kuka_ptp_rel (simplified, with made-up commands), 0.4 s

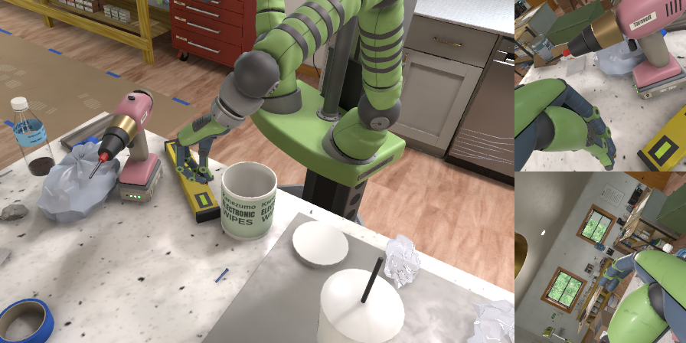R joints -23 -20 1 140 -11 -25 85, 473 -62 409, 40 91 9, 91 -41 0, 118, tips 15 -28 141, 23 110 144, 6 110 144. L joints -45 26 -55 92 30 47 -54, 652 227 164, -6 4 -100, -85 53 7, 0, tips 14 -32 146, 23 -43 144, 6 -45 145. Torso joints 402. Camera 999 760 717, -52 -56 -65, -77 64 6

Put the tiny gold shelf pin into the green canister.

R: PTP_REL {A1 -0.02, A2 0.07, A3 -0.04, A4 -0.05, A5 -0.04, A6 0.00, A7 0.03}
L: PTP_REL {A1 -10.67, A2 -10.19, A3 -7.56, A4 7.96, A5 -10.80, A6 0.40, A7 3.70}
